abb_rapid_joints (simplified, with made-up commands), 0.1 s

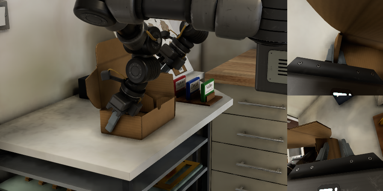R joints 98 32 -113 116 -40 -31 -12, 577 -111 1018, 55 36 -76, 5 -92 -40, 42. L joints 97 14 -123 109 -63 -34 7, 562 142 936, 52 4 -85, 6 -100 -1, 9. Torso joints 802. Camera -226 1183 1403, 52 -81 -28, -84 -54 -3
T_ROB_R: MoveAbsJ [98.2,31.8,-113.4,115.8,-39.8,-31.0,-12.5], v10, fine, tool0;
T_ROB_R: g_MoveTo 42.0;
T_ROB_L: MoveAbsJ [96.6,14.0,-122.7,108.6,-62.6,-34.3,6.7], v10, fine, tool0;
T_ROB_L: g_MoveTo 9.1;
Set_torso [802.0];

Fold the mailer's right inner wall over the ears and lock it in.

T_ROB_R: MoveAbsJ [100.3,24.4,-114.6,113.4,-46.5,-31.2,-6.2], v300, fine, tool0;
T_ROB_L: MoveAbsJ [94.9,13.1,-124.2,108.0,-62.2,-38.7,7.6], v80, fine, tool0;
T_ROB_L: g_MoveTo 0.0;
